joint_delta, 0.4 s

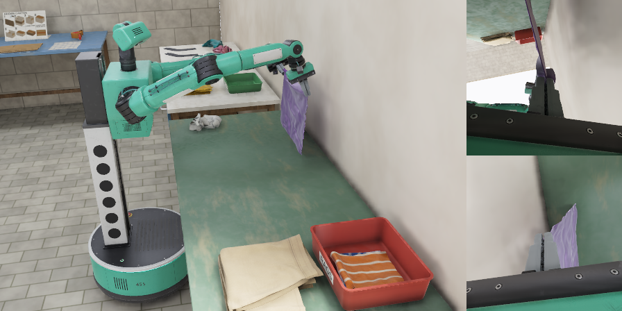R joints 122 24 -125 50 -62 75 106, 826 -299 337, 35 0 -94, -94 -5 -35, 2. L joints 88 25 -69 53 140 -63 93, 810 71 326, 14 -95 -27, 93 4 35, 2. Torso joints 549. Base. Camera 287 -2092 968, 10 89 -45, 99 -13 -3

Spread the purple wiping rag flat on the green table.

R507568497648424389584501 L477535471585432576494498 B500500500
